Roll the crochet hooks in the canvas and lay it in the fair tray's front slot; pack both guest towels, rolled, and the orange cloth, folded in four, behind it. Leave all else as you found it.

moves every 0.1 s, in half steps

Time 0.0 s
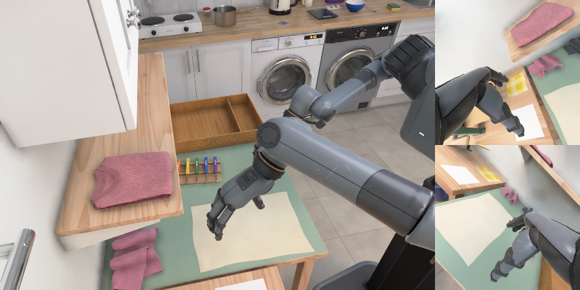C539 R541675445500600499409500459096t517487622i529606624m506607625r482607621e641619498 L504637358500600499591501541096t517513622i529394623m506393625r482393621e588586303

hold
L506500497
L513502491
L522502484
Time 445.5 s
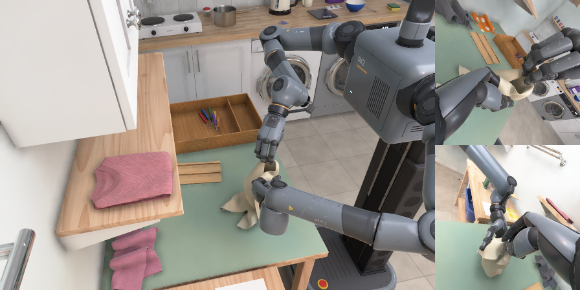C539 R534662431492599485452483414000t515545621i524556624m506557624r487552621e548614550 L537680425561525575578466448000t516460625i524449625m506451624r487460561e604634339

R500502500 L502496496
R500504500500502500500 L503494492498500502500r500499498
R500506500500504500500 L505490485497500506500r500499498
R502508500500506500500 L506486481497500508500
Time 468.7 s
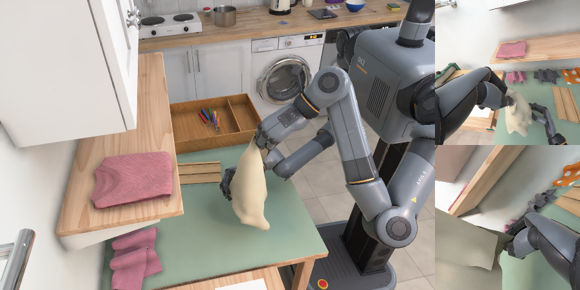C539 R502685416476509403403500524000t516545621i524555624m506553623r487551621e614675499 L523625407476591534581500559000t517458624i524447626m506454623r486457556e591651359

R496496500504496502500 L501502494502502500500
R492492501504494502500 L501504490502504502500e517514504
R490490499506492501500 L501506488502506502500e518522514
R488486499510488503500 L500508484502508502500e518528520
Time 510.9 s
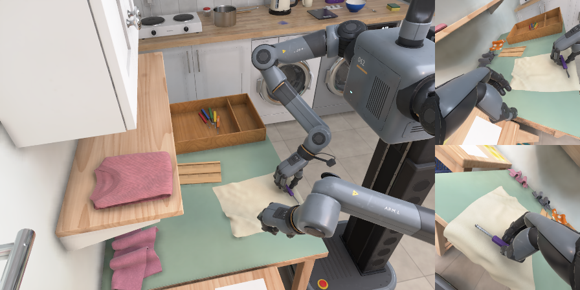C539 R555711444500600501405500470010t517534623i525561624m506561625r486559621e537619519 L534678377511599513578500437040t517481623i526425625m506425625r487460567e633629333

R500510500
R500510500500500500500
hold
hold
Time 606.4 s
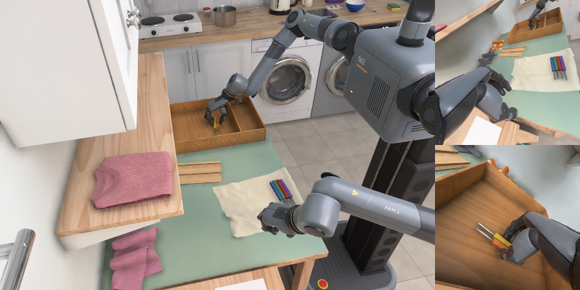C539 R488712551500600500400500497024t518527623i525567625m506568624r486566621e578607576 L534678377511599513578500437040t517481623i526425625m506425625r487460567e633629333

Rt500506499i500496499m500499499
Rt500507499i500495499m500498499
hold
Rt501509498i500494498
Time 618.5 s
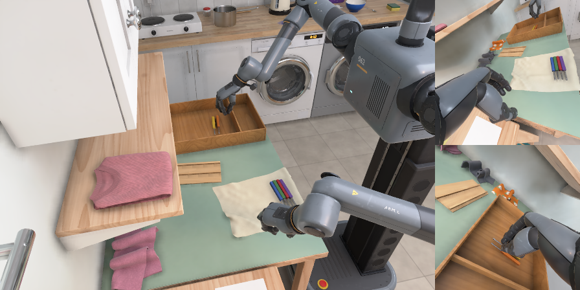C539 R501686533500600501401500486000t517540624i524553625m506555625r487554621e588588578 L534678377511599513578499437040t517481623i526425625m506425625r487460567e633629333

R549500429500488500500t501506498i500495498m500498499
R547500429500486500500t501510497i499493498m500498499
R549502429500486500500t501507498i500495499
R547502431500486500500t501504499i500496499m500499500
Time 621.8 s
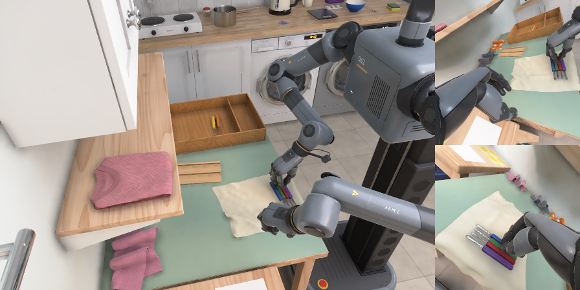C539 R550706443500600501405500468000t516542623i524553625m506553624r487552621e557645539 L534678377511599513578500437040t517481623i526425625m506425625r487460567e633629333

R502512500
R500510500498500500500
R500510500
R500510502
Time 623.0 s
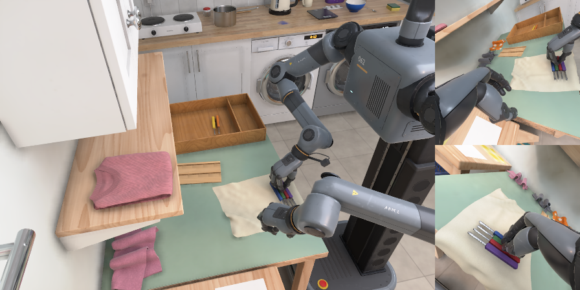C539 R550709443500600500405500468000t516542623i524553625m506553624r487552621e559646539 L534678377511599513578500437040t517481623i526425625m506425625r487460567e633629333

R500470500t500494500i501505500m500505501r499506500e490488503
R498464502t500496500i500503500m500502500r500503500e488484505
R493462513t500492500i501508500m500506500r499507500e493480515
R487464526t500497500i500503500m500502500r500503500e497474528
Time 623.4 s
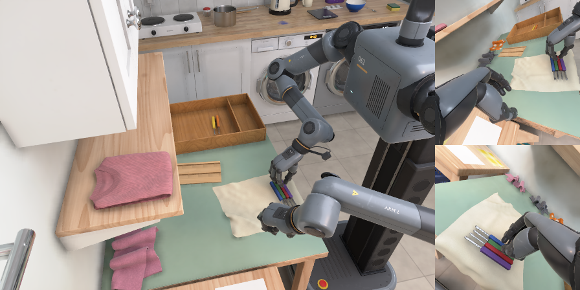C539 R549702444500600500405500468003t516537623i524557625m506557624r487557621e557643541 L534678376511599513578500437040t517481623i526425625m506425625r487460567e633629333

R475468545t501493500i501507500m500507500r499507500e503462548
R464474562t501498500i500502500m500503500r500503500e511452563
R459478569t500493500i501507500m500507500r499507500e517444569
R459480569t500498500i500502500m500502500r500502500e521440564
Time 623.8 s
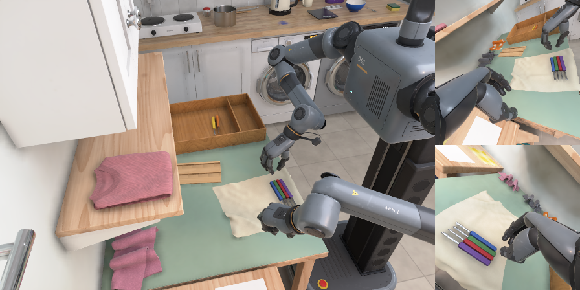C539 R542696456500600500405500468015t517531623i525563625m506563624r486563621e559633554 L534678377511599513578500437040t517481623i526425625m506425625r487460567e633629333

R459480569t500493500i501507500m500507500r499507500e527438562
R459480569t500498500i500502500m500502500r500502500e530436557
R461480568t500493500i501507500m500507500r499507500e531432551
R461478568t500498500i500502500m500502500r500502500
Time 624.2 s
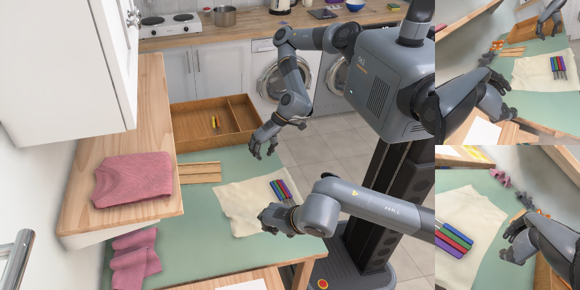C539 R533692471500600500405500468026t517526623i525568625m506568624r485569621e565619566 L534678377511599513578500437040t517481623i526425625m506425625r487460567e633629333

R461478568t500493500i501506500m500507500r499507500
R461480568t500498500i500501500m500502500r500501500
R459484569t500493500i501506500m500506500r499506500
R457486569500502500500t500493500i501506500m500506500r499506500
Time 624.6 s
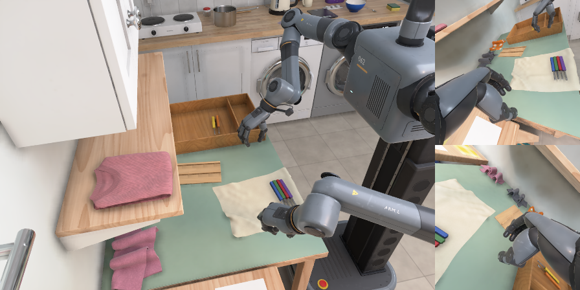C539 R525687486500600499405500468036t517521623i526573625m506574625r485574621e574605574 L534678377511599513578500437040t517481623i526425625m506425625r487460567e633629333

R457490571500506500500
R457496569500508500500
R457500569500510500500i500501500
R457500569500510500500
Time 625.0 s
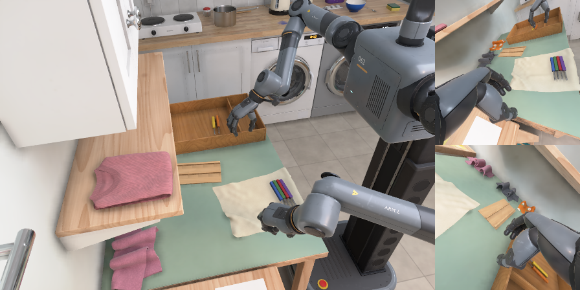C539 R515686501501600499404500473047t517515623i526578625m506579625r485579621e581597577 L534678377511599513578500437040t517481623i526425625m506425625r487460567e633629333

R457498571502508500500
R455498571502508502500
R455500569500510502500
R457500569500510500500
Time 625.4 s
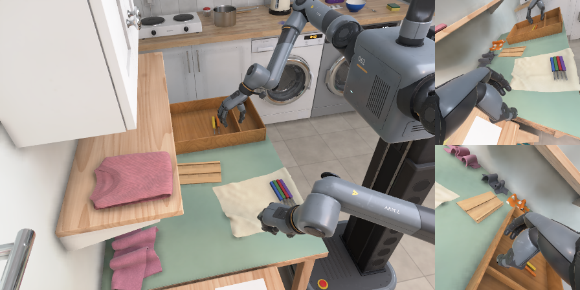C539 R505686517500600500402500480048t517515623i526579625m506579625r485579621e584593578 L534678377511599513578500437040t517481623i526425625m506425625r487460567e633629333

R457500569500508500500
R457500569500508500500
R457500569500510500500
R457500569500510500500
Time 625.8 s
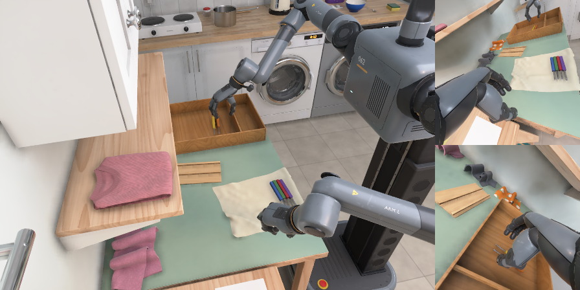C539 R496686532501600499401500486048t517514623i526579625m506579625r485579621e585591578 L534678377511599513578500437040t517481623i526425625m506425625r487460567e633629333

R460508564500508500500
R468520558502508502500e485508495
R477538547
R483554534
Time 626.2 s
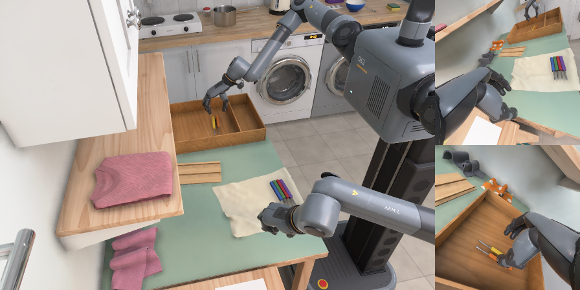C539 R488691545500600500400500492048t517514623i526579625m506579625r485579621e582593577 L534678377511599513578500437040t517481623i526425625m506425625r487460567e633629333

R493562529
R496558521
R498550516500500500500
R497540512
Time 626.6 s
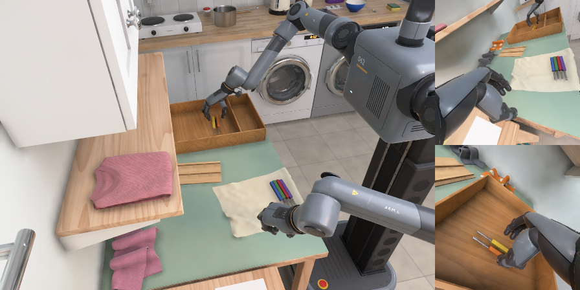C539 R487703550500600500400500492048t517514623i526579625m506579625r485579621e579602576 L534678377511599513578500437040t517481623i526425625m506425625r487460567e633629333

R499530510
R501522506
hold
R498502502
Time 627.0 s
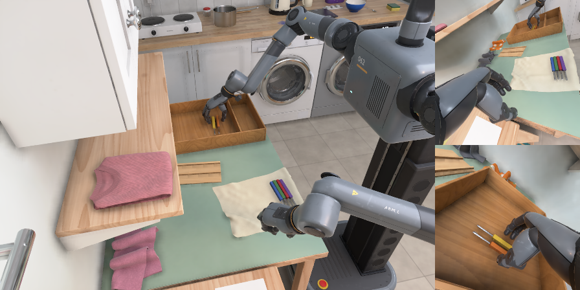C539 R487708551500600500400500492048t517514623i526579625m506579625r485579621e578605576 L534678377511599513578499437040t517481623i526425625m506425625r487460567e633629333

hold
hold
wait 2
R500504500
R500508500
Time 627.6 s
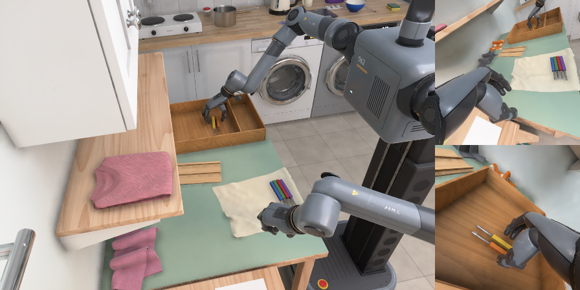C539 R487709551500600500400500492048t517514623i526579625m506579625r485579621e578606576 L534678377511599513578500437040t517481623i526425625m506425625r487460567e633629333

R502510498
R502510498
R500510500
R498508500
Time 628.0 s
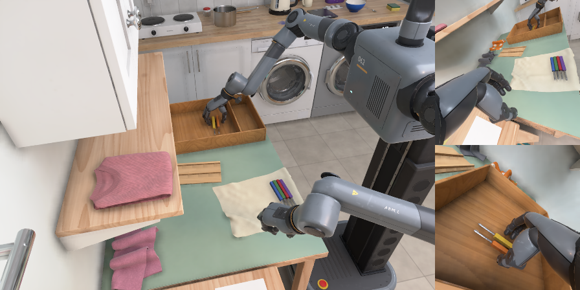C539 R487711551500600500400500492048t517514623i526579625m506579625r485579621e578608576 L534678377511599513578500437040t517481623i526425625m506425625r487460567e633629333

R500508500
R500508500
R500506500
hold
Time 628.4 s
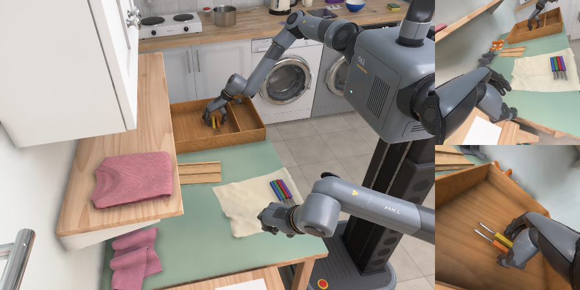C539 R487712551500600500400500492047t517514623i526578625m506579625r485579621e578609576 L534678377511599513578500437040t517481623i526425625m506425625r487460567e633629333

R500500500
R500500500
Ri500501500
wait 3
Ri500499500m500499500r500496500
Rt500505500i500497500
Rt501508500i500495500m500498500
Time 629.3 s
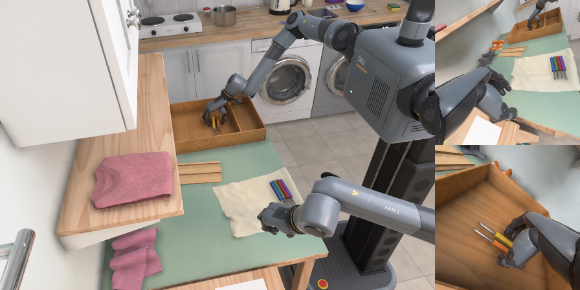C539 R487712551500600500400500492046t517515623i526578625m506578625r485576621e578609576 L534678377511599513578500437040t517481623i526425625m506425625r487460567e633629333

R502500500t501508499i500495499m500498499
Rt500507499i500495499m500497499
Rt499497500i500501500m500498500
Rt499498501i500499501r500497500
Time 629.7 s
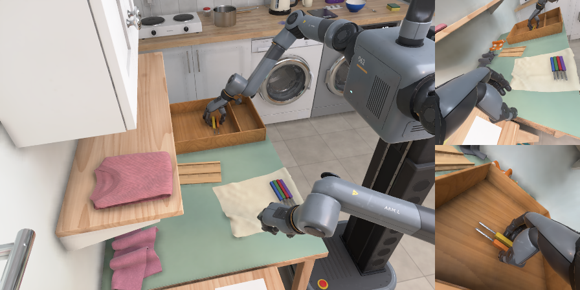C539 R487712551500600500400500492035t517523623i526573624m506576624r485575621e578609576 L534678377511599513578500437040t517481623i526425625m506425625r487460567e633629333

Rt500499501i500498501m500496501r500496500
Rt500500501i500500501m500500501
Rt500505499i500497499m500498500
Rt501507499i500496499m500498499r500495500
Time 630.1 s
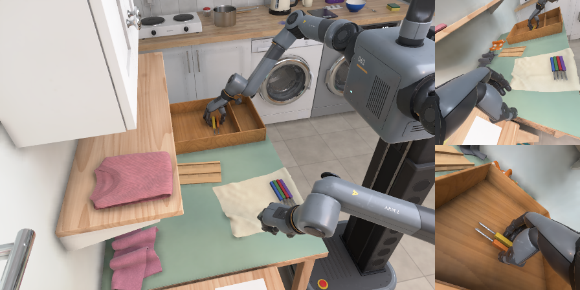C539 R487712551500600500400500492035t517522624i526572625m506574625r485572621e578609576 L534678377511599513578500437040t517481623i526425625m506425625r487460567e633629333

Rt501509498i500495499m500497499
hold
Rt499497501i500500501m500499501
Rt499495501i500501500m500496500
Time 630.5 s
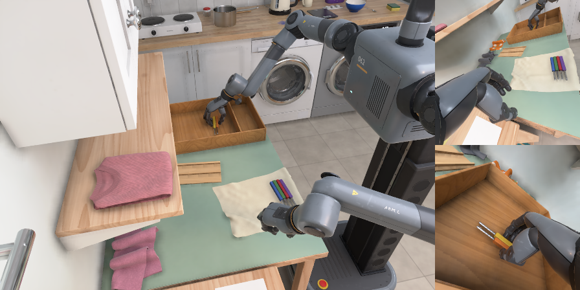C539 R487712551500600500400500492025t518528622i526569624m506571624r486568621e578609576 L534678377511599513578500437040t517481623i526425625m506425625r487460567e633629333

Rt500497501m500501500r500498500
Rt500504499i500497499m500499499r500500499
Rt501509499i500495500m500499500
Rr500501500
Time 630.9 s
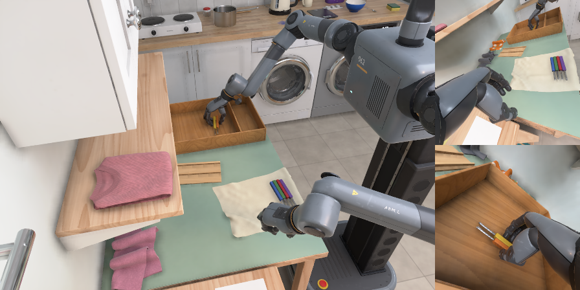C539 R487712551500600500400500492024t517528623i525568624m506570624r486567620e578609576 L534678377511599513578500437040t517481623i526425625m506425625r487460567e633629333

Rt500505499i500496499m500499500r500497501
Rt500504499i500496499m500499500r500495500
Rt500505499i500495499m500498500r500499500
Rt501507499r500498499
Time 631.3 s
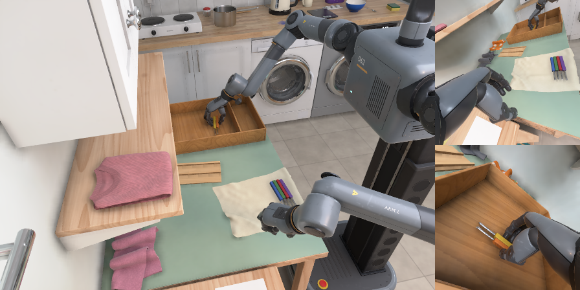C539 R487712551500600500400500492023t517528623i525567625m506568624r486566621e578609576 L534678377511599513578500437040t517481623i526425625m506425625r487460567e633629333

Rr500499500
Ri500495499r500499500
hold
Rr500498499
hold
Rr500499500
hold
hold
hold
Rr500498499
hold
hold
Rr500499500
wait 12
Rt500507498
hold
hold
hold
hold
hold
hold
hold
hold
hold
Rt501507499
hold
hold
Rt501507498
hold
hold
hold
hold
hold
hold
hold
hold
Rt500505499i500496499m500501500
Rt501506499i500495499m500500499
Rt501507499m500499500
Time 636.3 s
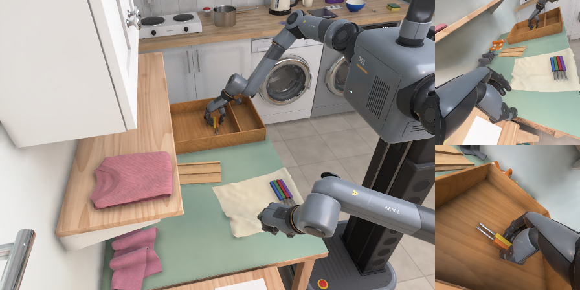C539 R487712551500600500400500492022t517528624i525567625m506567624r486566621e578609576 L534678377511599513578500437040t517481623i526425625m506425625r487460567e633629333

hold
Rm500499500
hold
hold
Ri500494499
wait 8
Rt500507498
hold
hold
hold
hold
hold
Rt501507498
hold
hold
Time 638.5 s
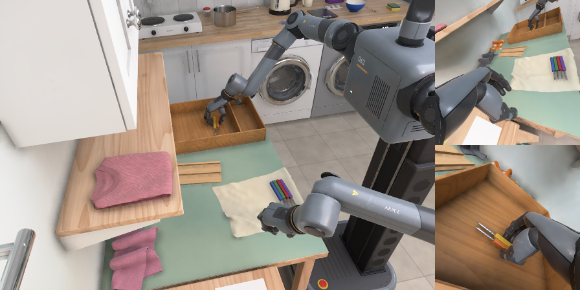C539 R487712551500600500400500492022t517528623i525566625m506567624r486566621e578609576 L534678377511599513578500437040t517481623i526425625m506425625r487460567e633629333

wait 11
Rt501507499
hold
hold
hold
hold
hold
hold
hold
hold
hold
hold
Rm500500501
hold
Rm500499499
Rt501505499i500496499m500499499
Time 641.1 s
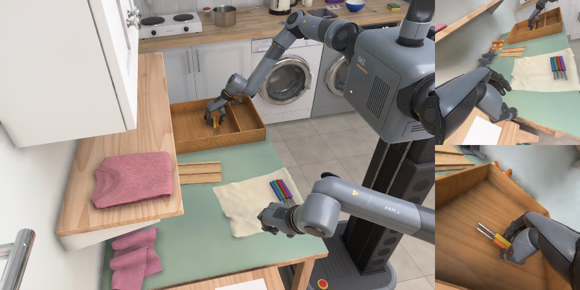C539 R487712551500600500400500492022t517528623i525566625m506568625r486566621e578609576 L534678377511599513578500437040t517481623i526425625m506425625r487460567e633629333

Rt501507498
Ri500495498
hold
hold
Ri500495499
hold
hold
hold
hold
hold
hold
hold
hold
Rm500500501
hold
Rm500500499
Rt501507499m500499499
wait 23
Rm500500501
Rm500500501
Rm500499500
Rm500499499
hold
hold
hold
hold
hold
hold
hold
hold
hold
hold
Rm500501500r500498499
Rm500501500
Rm500499500r500499500
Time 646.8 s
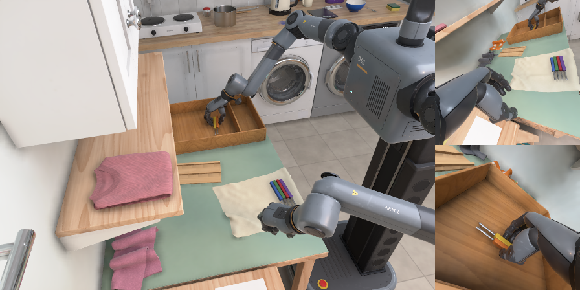C539 R487712551500600500400500492022t517528623i525567624m506567624r486566621e578609576 L534678377511599513578500437040t517481623i526425625m506425625r487460567e633629333

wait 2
R500496500
R500492500r500498499
R500488500r500498499
R500484500
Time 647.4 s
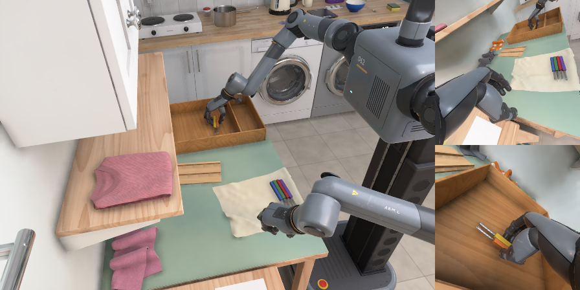C539 R487711551500600500400500492022t517528624i525567624m506567625r486565621e578608576 L534678377511599513578499437040t517481623i526425625m506425625r487460567e633629333

R500486500t500507498r500499500
R498488500
hold
R500498500
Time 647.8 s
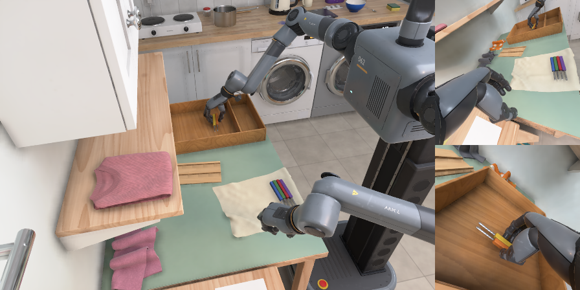C539 R487708551500600500400500492022t517528623i525567624m506567625r486566621e578606576 L534678377511599513578500437040t517481623i526425625m506425625r487460567e633629333

Ri500495499
Ri500495499
Ri500495499
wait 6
R500490500
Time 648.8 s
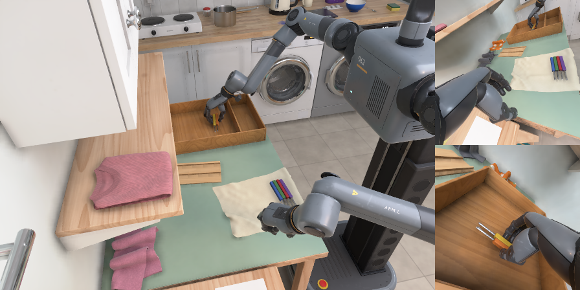C539 R487708551500600500400500492022t517528623i525567625m506567625r486566621e578606576 L534678377511599513578500437040t517481623i526425625m506425625r487460567e633629333

R500480500
R500468500t501507499
R502460500
R504450498
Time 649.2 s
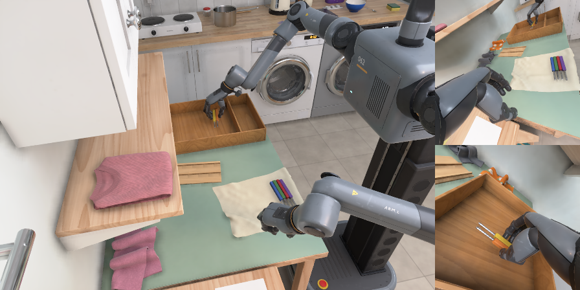C539 R487701551500600500400500492022t517528624i525567625m506567625r486566621e579601577 L534678377511599513578499437040t517481623i526425625m506425625r487460567e633629333

R507440493
R515436486
R524438477
R532456462500494500500
